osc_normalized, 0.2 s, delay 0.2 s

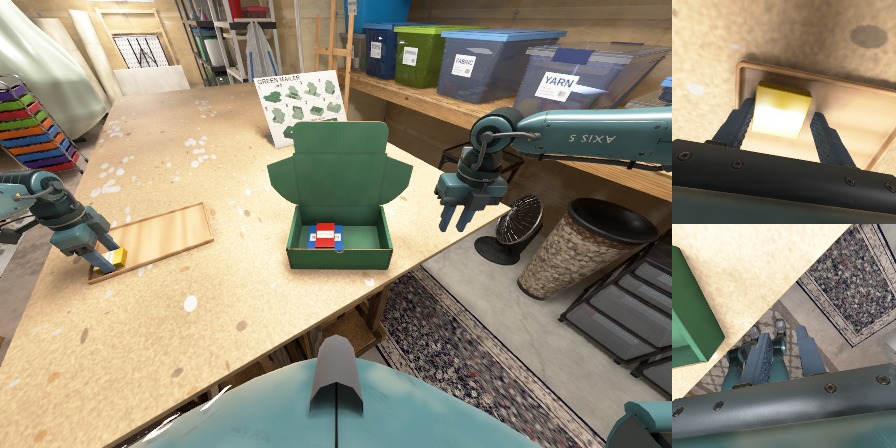R 478 -260 124, -1 -1 -100, -1 -100 1, 28. L 469 570 24, 0 -1 -100, 88 48 0, 65. Base. Head 0 43. Camera 112 0 468, 73 0 -68, 0 -100 0

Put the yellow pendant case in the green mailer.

[0.000, 0.000, 0.000, 0.000, 0.000, 0.000, 0.49, 0.000, -0.005, -0.001, 0.000, 0.000, 0.000, -0.09, 0.000, 0.000, 0.000, 0.000, 0.000]
